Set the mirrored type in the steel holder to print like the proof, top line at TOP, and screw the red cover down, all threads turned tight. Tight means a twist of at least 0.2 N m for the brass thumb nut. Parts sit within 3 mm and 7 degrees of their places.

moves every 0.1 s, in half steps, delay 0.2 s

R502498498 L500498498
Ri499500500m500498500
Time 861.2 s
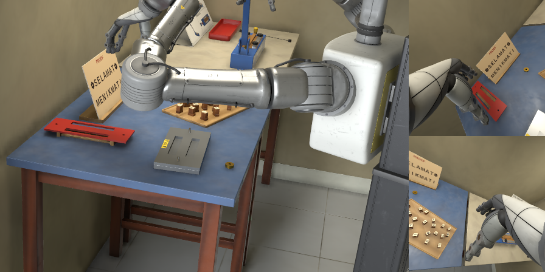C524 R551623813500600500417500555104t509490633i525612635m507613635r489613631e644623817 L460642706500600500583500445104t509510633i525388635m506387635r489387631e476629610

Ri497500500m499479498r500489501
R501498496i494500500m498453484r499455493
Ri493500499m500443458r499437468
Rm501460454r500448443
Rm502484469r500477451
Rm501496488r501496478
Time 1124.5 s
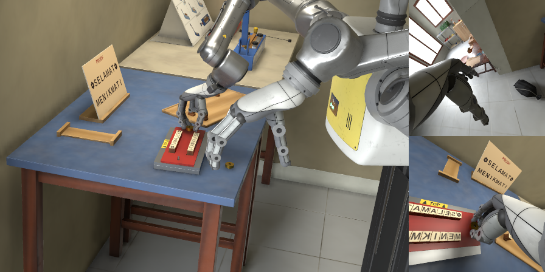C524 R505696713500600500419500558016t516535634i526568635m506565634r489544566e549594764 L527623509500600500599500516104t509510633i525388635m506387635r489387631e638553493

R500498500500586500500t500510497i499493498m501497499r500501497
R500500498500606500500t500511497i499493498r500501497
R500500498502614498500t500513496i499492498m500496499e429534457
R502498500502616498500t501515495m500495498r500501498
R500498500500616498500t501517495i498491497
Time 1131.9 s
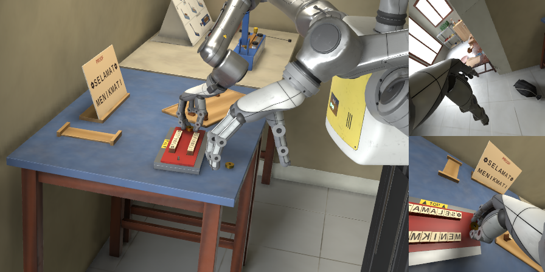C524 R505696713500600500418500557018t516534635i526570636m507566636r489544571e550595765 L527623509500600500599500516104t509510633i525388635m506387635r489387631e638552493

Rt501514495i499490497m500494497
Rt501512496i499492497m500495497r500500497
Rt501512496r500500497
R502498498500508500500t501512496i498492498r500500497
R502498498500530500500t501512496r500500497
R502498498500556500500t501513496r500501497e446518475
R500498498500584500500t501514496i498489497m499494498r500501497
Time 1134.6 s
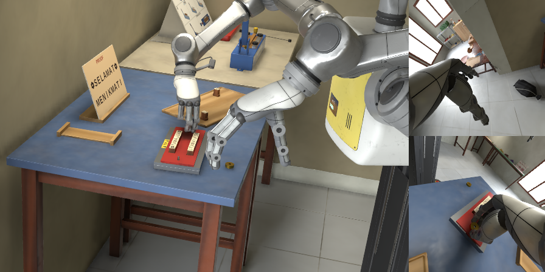C524 R504696713500600501493501400016t516534634i526567636m506564635r489546560e564598771 L527623509500600500599500516104t509510633i525388635m506387635r489387631e638553494

R506498501500554502500t500517494
R506498499500526500500t500517495
Rt500517495
Rt500516495m500495498
R504498499500500502500t500517494
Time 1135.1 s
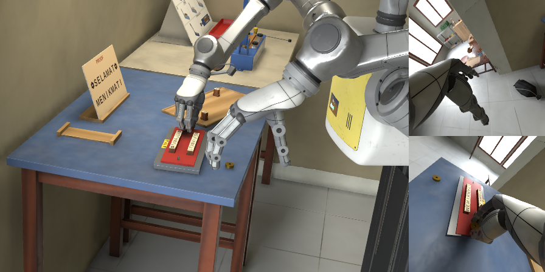C524 R504696713501600500451500413016t516535634i526568636m507565635r489546560e571593772 L527623509500600500599500516104t509510633i525388635m506387635r489387631e638553493

Rt500517494
Rt499517495
Rt499511497i499493498m500497499
Rt500503500i500498500m500499500
Rt500499500i500501500m500501500
hold
Ri500501500m500501500
Rt500500499i500501500m500501500
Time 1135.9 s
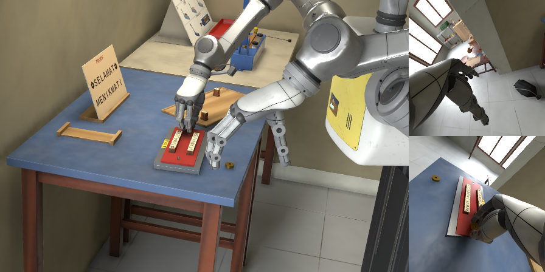C524 R504696713500600500451500413019t516533634i526569636m506566635r489546560e571593772 L527623509500600500599500516104t509510633i525388635m506387635r489387631e638553493

Rt500497500i500504500m500504500
Rt499494500i499506500m500507500r500498504
Rt499496500i499504499m500507500r500497507
R502498500i500501499m500503500r500497507
R502498500500494500500i500499500r500499506
R502496500500472500500i500499500r500500504
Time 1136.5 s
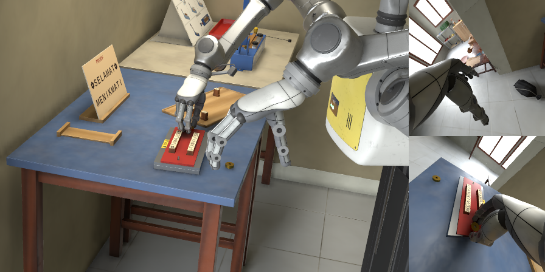C524 R504696713500600500451500413030t515528634i525574635m506574635r489543567e571593772 L527623509500600500599500516104t509510633i525388635m506387635r489387631e638553493

R500494498500444500500r500501503
R500494498500414500500
R500494498502394500500r500500501e431546486
R500494500502384500500
R500494498500382498500
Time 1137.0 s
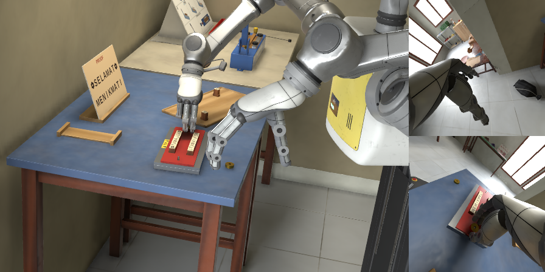C524 R504695713499600500507500400029t515528634i525573635m506573635r489544571e563600771 L527623509500600500599500516104t509510633i525388635m506387635r489387631e638553493

R502498498500382498500
R500498498502384498500
R500498498504384499500
R500498498504382501500e427516459
R503498496502382500500
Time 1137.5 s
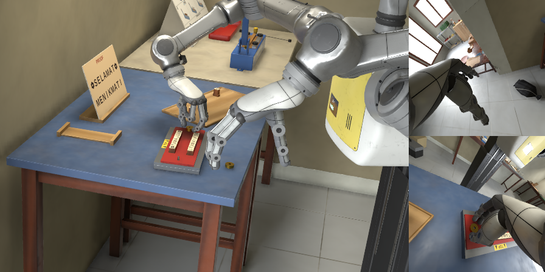C524 R504695713499600499590500457029t515528634i525573635m506573635r489543571e543610763 L527623509500600500599500516104t509510633i525388635m506387635r489387631e638553494

R503498496502384498500
R502498498502382498500
R502498498502382500500
R504498499502384500500e477484481
R504498501502384500500
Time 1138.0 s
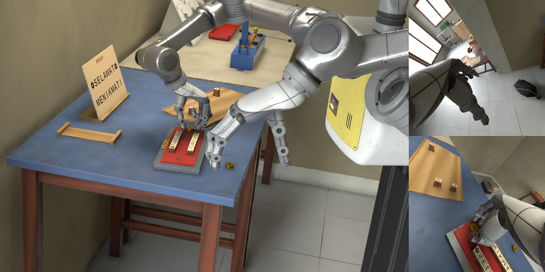C524 R504695712500600499582501558029t515528634i525573635m506573635r489543571e531610755 L527623509500600500599500516104t509510633i525388635m506387635r489387631e638552494

R502498500502384500500
R502498500502382500500
R504498501502382502500e527466518
R504498501500384502500
R502502500500384500500
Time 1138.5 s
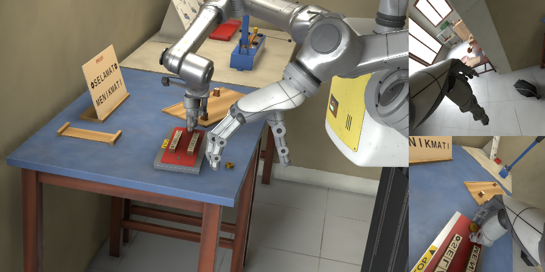C524 R505695713500600500489500599029t515528634i525573635m506573635r489543571e533604756 L527623509500600500599500516104t509510633i525388635m506387635r489387631e638553494

R504504501500392500500
R504504501500416502500
R504502501498446502500
R502500498498474502500
hold
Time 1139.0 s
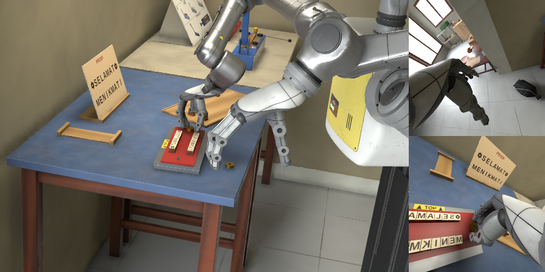C524 R505696713501600501420500560029t515528634i525573635m506573635r489543571e549596765 L528623509500600500599500516104t509510633i525388635m506387635r489387631e638553494

hold
hold
R504498501500500500500t500502500i500498500m500498500
Rt501505500i500495500m500495500
Rt501508500i500491500m500492500
Rt501504500i500495500m500496500
